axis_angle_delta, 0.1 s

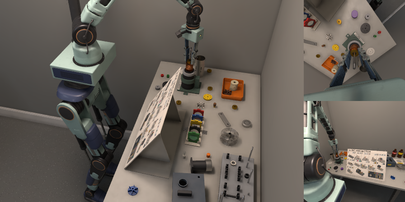R 476 238 186, 1 0 -100, -90 44 -1, 28. Base. Camera 697 -1123 1109, -22 71 -66, 95 30 0

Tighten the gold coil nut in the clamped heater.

position: 0.0 0.1 -0.1; rotation: -0.19 0.06 -0.98 0.1; gripper: 0.0
base: 0.0 0.0 0.0
